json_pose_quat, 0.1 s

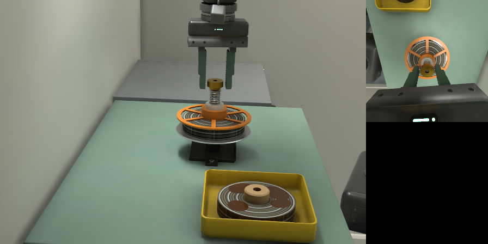R 421 209 150, -1 1 -100, 89 45 0, 39. Camera 45 1160 441, 40 -85 -34, -90 -43 2
{"arm": {"position": [0.421, 0.209, 0.150], "rotation": [0.005, -0.525, -0.851, -0.001], "gripper": 0.039}}

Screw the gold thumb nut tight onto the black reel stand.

{"arm": {"position": [0.420, 0.209, 0.151], "rotation": [0.005, -0.308, -0.951, 0.000]}}
